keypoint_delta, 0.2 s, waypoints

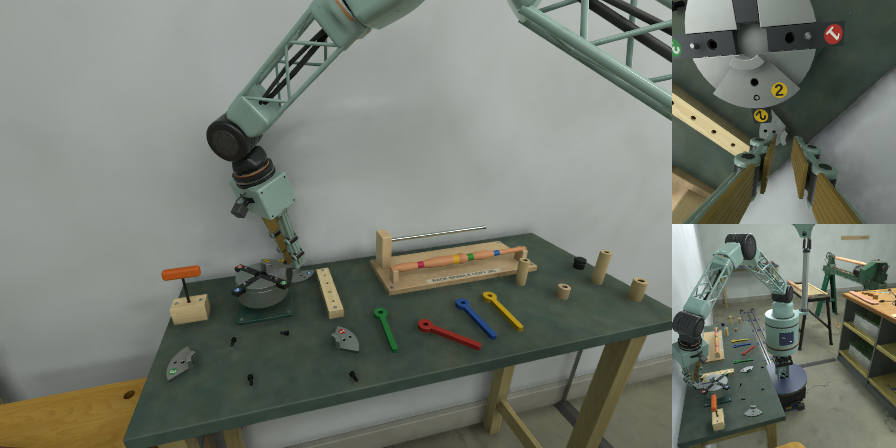R -128 407 731, 22 95 22, -71 0 70, 24. Base. Camera 1325, -2 40 92, 100 4 0

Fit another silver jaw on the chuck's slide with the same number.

R500516499497500503503500497 B500500500
